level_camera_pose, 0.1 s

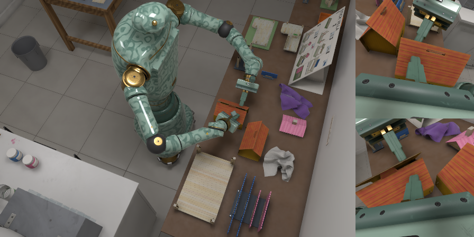R 188 1399 759, 57 54 62, 73 1 -68, 0. L 218 1387 825, -33 53 -78, -92 0 38, 0. Base. Camera 1510, -8 88 48, 100 9 0
R547850440557554562573501432000 L554847456467553422408500538000 B500500500

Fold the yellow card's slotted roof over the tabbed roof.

L553846453467553422408500538000
